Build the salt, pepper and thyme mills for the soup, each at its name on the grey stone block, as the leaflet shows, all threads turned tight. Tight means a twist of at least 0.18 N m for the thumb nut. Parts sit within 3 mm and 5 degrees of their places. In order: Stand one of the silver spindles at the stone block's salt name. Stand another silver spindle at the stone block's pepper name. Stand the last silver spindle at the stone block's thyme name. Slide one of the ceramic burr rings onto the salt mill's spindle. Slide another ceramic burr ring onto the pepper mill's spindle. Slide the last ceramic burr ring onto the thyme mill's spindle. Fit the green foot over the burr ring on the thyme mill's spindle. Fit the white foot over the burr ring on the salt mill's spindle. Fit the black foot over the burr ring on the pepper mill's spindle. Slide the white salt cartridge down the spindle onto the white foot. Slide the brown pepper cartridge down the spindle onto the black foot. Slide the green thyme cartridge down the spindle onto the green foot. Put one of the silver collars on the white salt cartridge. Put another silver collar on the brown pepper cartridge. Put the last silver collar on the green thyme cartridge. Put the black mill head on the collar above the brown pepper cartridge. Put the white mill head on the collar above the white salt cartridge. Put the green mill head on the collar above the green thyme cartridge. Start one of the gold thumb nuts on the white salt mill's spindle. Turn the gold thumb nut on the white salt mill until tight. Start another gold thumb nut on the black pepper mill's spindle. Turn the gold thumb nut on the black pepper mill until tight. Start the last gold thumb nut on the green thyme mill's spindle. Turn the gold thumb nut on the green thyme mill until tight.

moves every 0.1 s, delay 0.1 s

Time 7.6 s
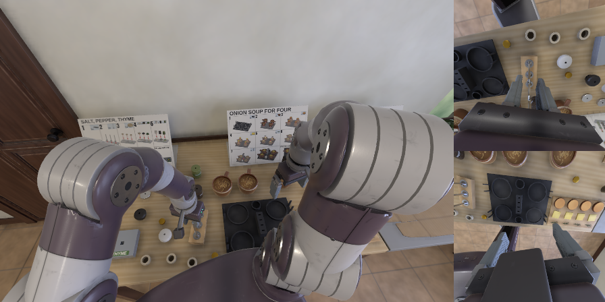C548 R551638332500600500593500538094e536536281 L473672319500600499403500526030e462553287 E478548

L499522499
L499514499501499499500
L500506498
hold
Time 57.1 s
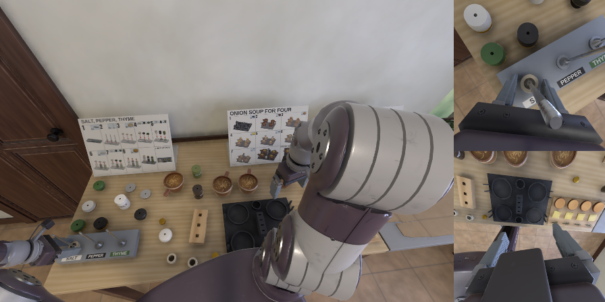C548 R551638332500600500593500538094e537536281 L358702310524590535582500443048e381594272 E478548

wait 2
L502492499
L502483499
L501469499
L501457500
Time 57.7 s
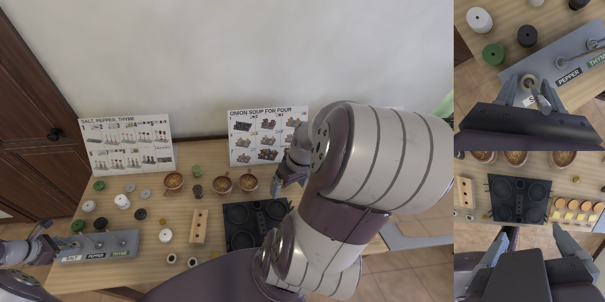C548 R551638332500600500593500538094e537536281 L358699310524590535582500443048e382591272 E478548

L501448500
L503444499
L510444498
L520449498500502499509
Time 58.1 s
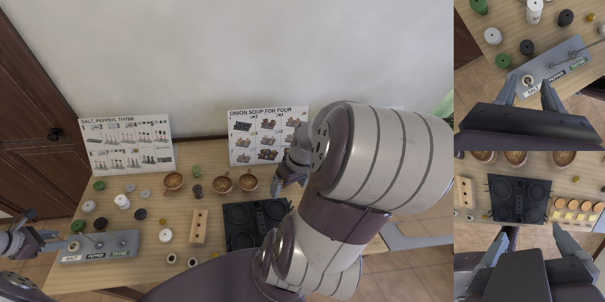C548 R551638332500600500593500538094e537536281 L358679310523591535582501443048e387576269 E478548

L535462497500505499500
L548477496499507499500
L556489495499508499500
L558496494500508500500
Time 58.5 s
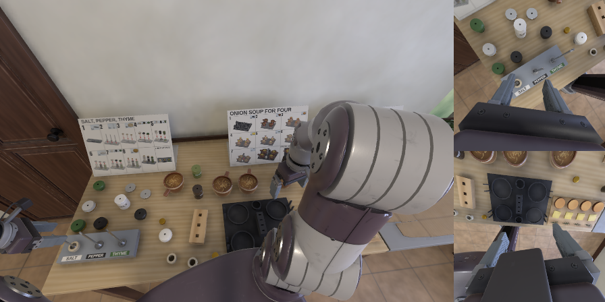C548 R551638332500600500593500538094e537536281 L371663308525591534579501439057e399561267 E478548

L559499494500508500500
L559499494500508499500
L559499494499508499500
L559500493499508499500
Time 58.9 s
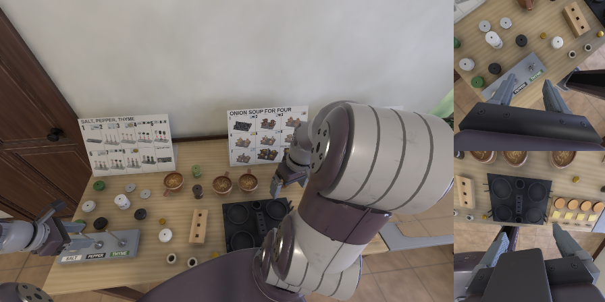C548 R551638332500600500593500538094e537536281 L395662306528591531572501430057e411553266 E478548

L558504494500508499500
L557509494500508499500
L555517494500508499500
L552523494500508499500
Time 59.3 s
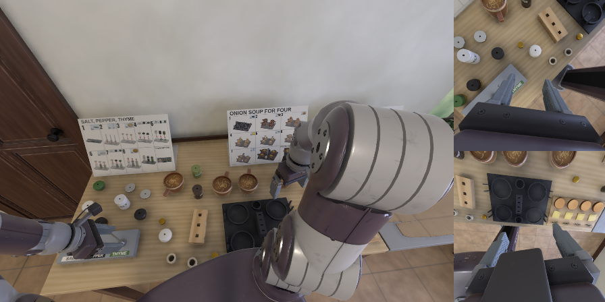C548 R551638332500600500593500538094e537536281 L419664304531591527564501423057e422550267 E478548

L549529495500508499500
L546535495500508499500
L539541495500508499500
L532544495500508499500
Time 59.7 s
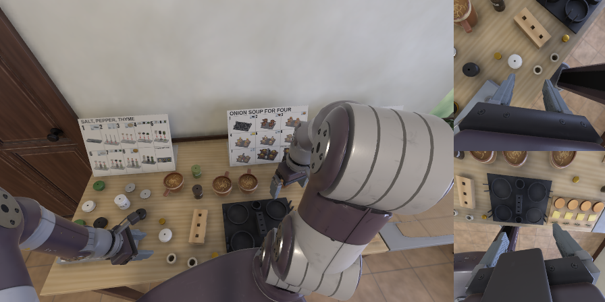C548 R551638332500600500593500538094e537536281 L440677302535591523554500416057e429558273 E478548

L522546495501507500500
L513544496501507500500
L506533498501505500500
L502521499501503500500
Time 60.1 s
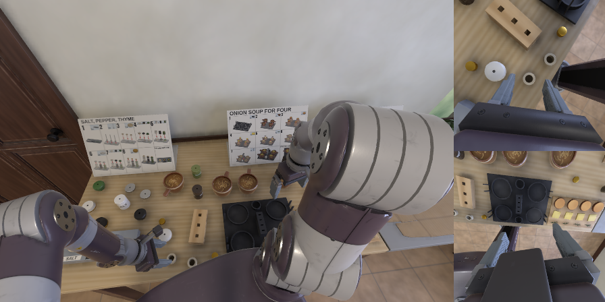C548 R551638332500600500593500538094e536536281 L450696300538591519545500411057e431575280 E478548

L500510499
hold
hold
hold
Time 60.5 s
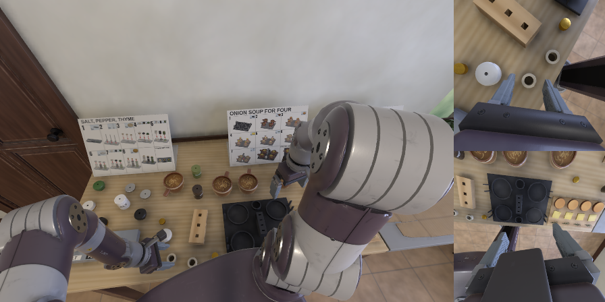C548 R551638332500600500593500538094e537536281 L451701300538591518542500409057e431581281 E478548

hold
L499500500
hold
hold
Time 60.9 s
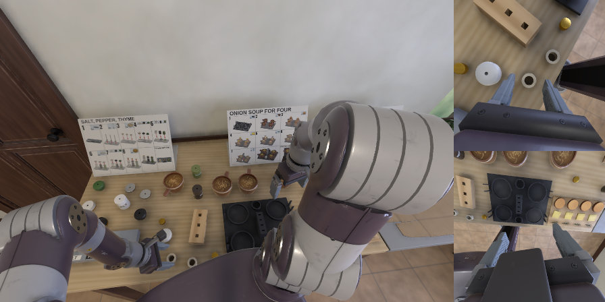C548 R551638332500600500593500538094e537536281 L450702300538591519543501409057e431581281 E478548

hold
L500503499
L501508500499500500500
L501514500
L501517500
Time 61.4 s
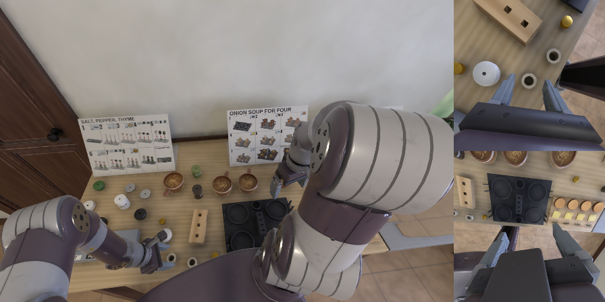C548 R551638332500600500593500538094e537536281 L451704300538591518542500409057e431582282 E478548

L501515500
L500510499
L500505499
hold
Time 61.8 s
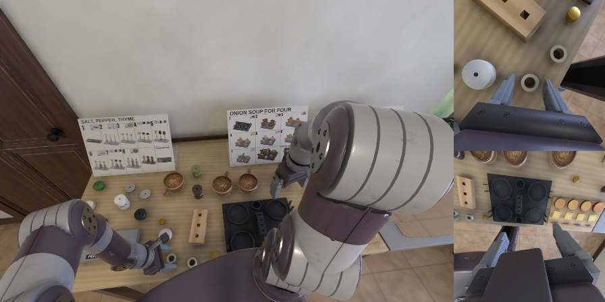C548 R551638332500600500593500538094e537536281 L451710300538591518542500409057e431589284 E478548

hold
L500499499500500500465
hold
hold
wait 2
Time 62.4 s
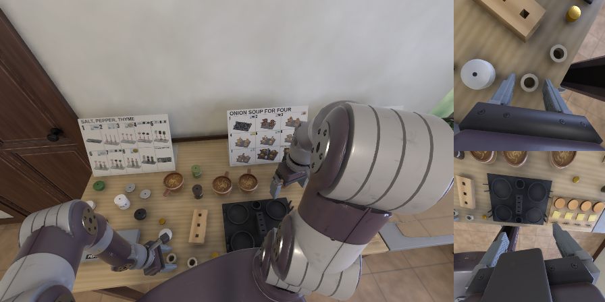C548 R551638332500600500593500538094e537536281 L451710300538591518543500410057e431589284 E478548

hold
hold
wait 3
L500493500
L499484500
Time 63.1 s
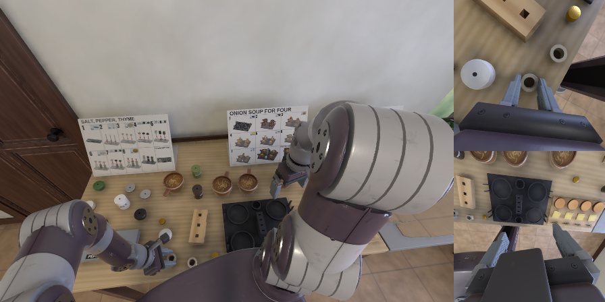C548 R551638332500600500593500538094e537536281 L451710300538591518543500410035e431589284 E478548

L499470500
Re500501500 L499458500e501460494
Re500502499 L494450500500498500500e499453490
L487449502500495499500
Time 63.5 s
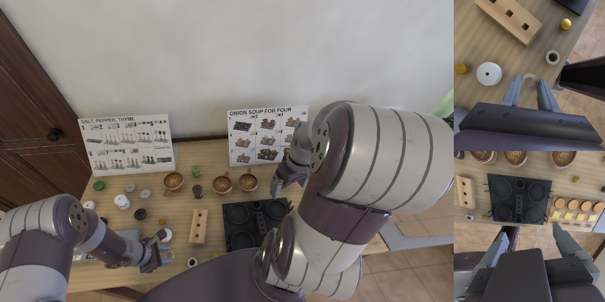C548 R551638332500600500593500538094e537536281 L450698300538591518543500410035e432577281 E478548

L475452504500490499500
L465458505500487499500
L457464506499484500500
L452468507499482500500
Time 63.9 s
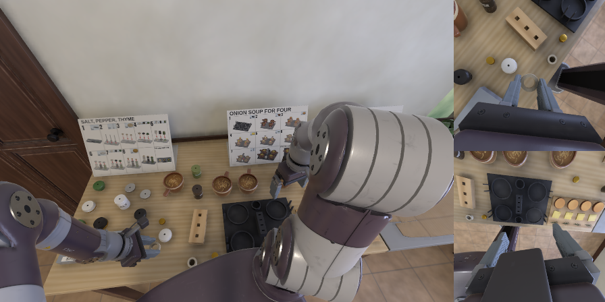C548 R551638333500600500593500538094e536537281 L441678302536590524554501416035e428559274 E478548

L449472508499481500500
L447476508500481500500
L445482508500481501500
L443488508500480501500
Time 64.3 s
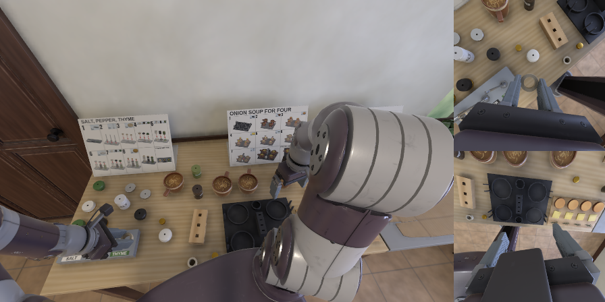C548 R551638332500600500593500538094e537537281 L420666305529590532575500433035e422550268 E478548

L441495508500480501500
L441500508500481500500
L445503507500482501500
L450503506500483501500
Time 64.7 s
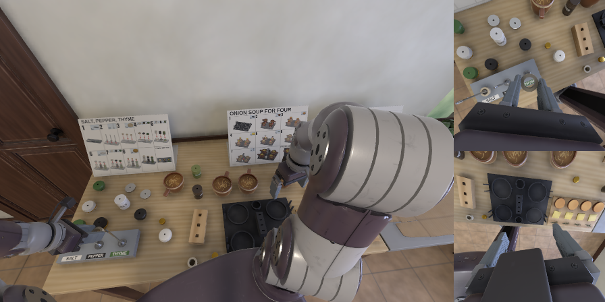C548 R551638332500600500593500538094e537537281 L396663309519590538590499456035e413552267 E478548

L463502504500487501500
L477501502500492501500
L489500501
hold
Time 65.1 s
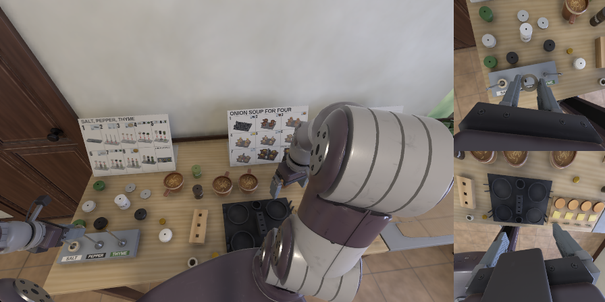C548 R551638332500600500593500538094e537537281 L381665311512591540596499473035e407555267 E478548

hold
hold
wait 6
L501504499
L501510499
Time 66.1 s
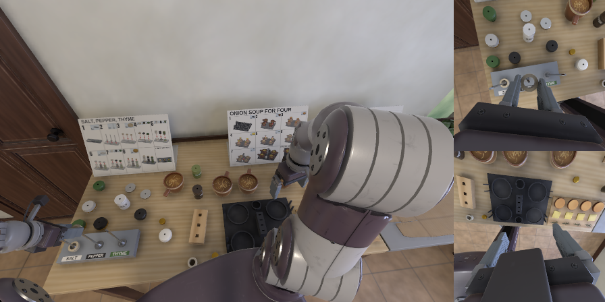C548 R551638332500600500593500538094e537537281 L380665311511591540597500474035e406555267 E478548

L501520500
L500529500
L500534499
L500535499501499501500
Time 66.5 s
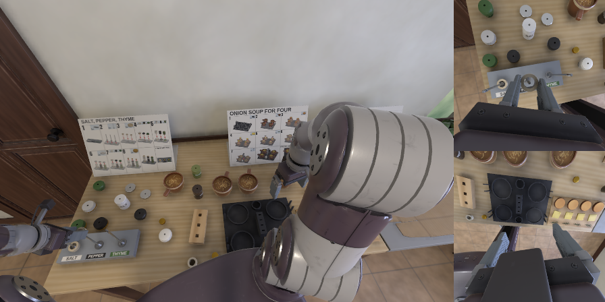C548 R551638332500600500593500538094e537537281 L380673312511591540597499474035e402561270 E478548

L501535499
L501535499
L501534499
L501532499
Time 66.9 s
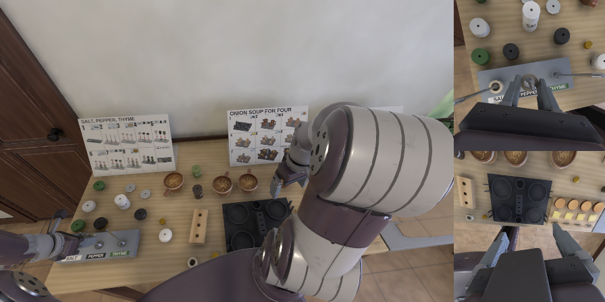C548 R551638332500600500593500538094e537537281 L380688312511590541597500474035e397573273 E478548

L500525499
L500518499
L501512499
L501507499
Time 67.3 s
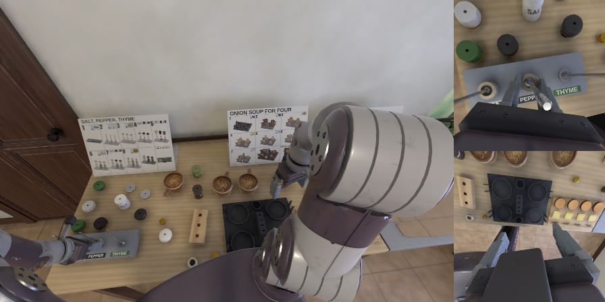C548 R551638332500600500593500538094e537537281 L380700312511590541597500474035e394583275 E478548

L501503499
L500501499
hold
hold
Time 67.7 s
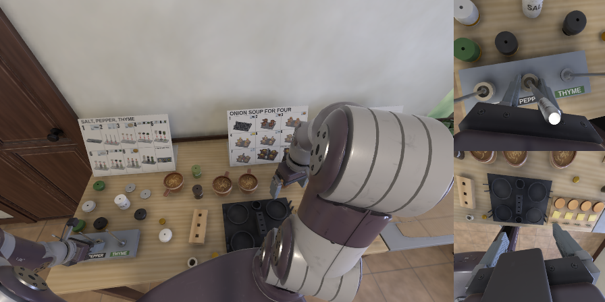C548 R551638332500600500593500538094e537537281 L380702312510590542597500475035e393585275 E478548

L500499500500500500500
hold
hold
hold
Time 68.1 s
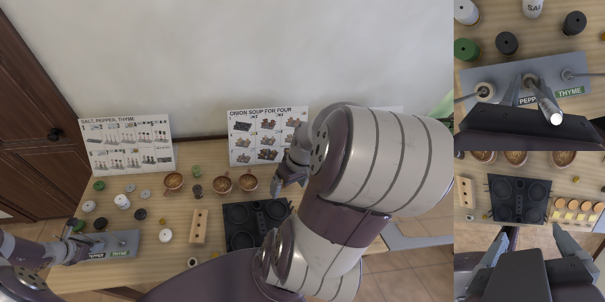C548 R551638332500600500593500538094e537537281 L380702312511590542597500475035e393584275 E478548

L501500499500500500513
hold
hold
hold
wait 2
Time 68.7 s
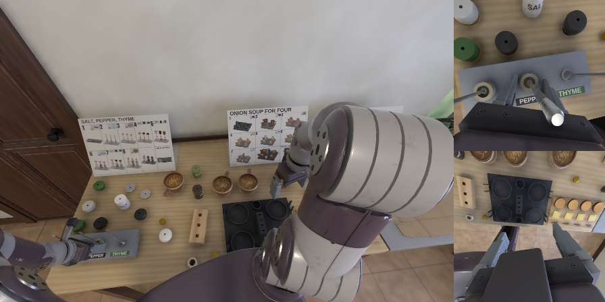C548 R551638332500600500593500538094e537537281 L380702312511590542597500475048e393585275 E478548

L501498499
hold
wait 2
L501494499
L501486499
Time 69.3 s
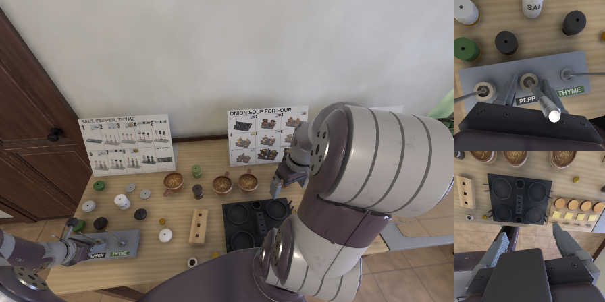C548 R551638332500600500593500538094e537537281 L380702312511590542597500475048e393584275 E478548

L501472500
L501459500
L501450500
L502446499500501500500
